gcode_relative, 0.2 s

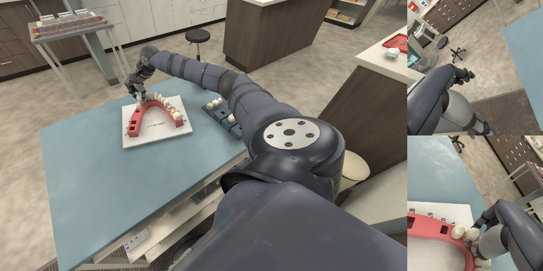R 687 -342 84, 0 0 -100, 94 34 0, 8, tips 16 30 124, 15 61 126, 7 45 63, -10 43 56, -22 42 51. L 460 240 310, 0 0 -100, -100 0 0, 96, tips 15 12 123, 21 -106 124, 4 -106 125, -13 -107 122, -28 -104 102. Base. Head -52 52. Camera 97 -59 563, 38 -48 -79, -78 -62 0

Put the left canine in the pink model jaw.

T1 G91 G1 X0.2 Y0.0 Z-4.7 A0.0 B0.0 C0.0 S0.0
